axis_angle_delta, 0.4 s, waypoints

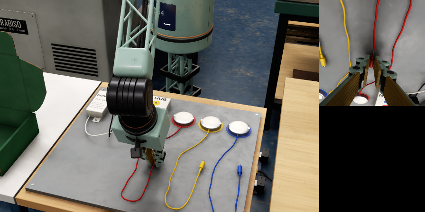R 788 459 28, -40 -14 -91, 32 -95 0, 11. Base. Camera 1480 1013 853, -64 -49 -59, -61 80 -1

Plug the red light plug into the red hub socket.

position: -3.4 -2.0 7.6; rotation: -0.40 -0.69 -0.60 24.8; gripper: 0.0
